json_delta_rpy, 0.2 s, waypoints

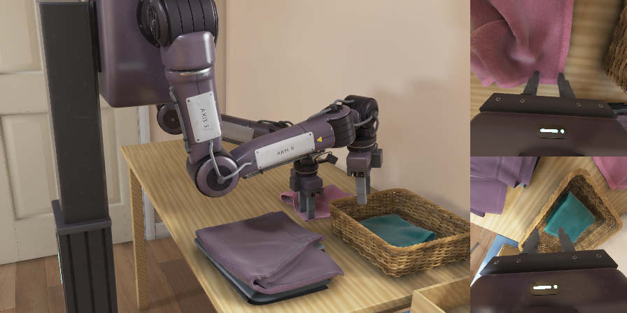R 514 -220 162, 17 0 -98, 73 67 13, 39. L 507 9 16, 8 1 -100, -7 -100 -1, 37. Base. Camera -202 -1073 623, 38 86 -33, 91 -40 1

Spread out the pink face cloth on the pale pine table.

{"right": {"position": {"x": 0.2, "y": 0.0, "z": 0.0}}, "left": {"position": {"x": -0.1, "y": 0.4, "z": -1.8}, "rotation": {"roll": 0.0, "pitch": 0.1, "yaw": 0.0}, "grip": 0.26}}
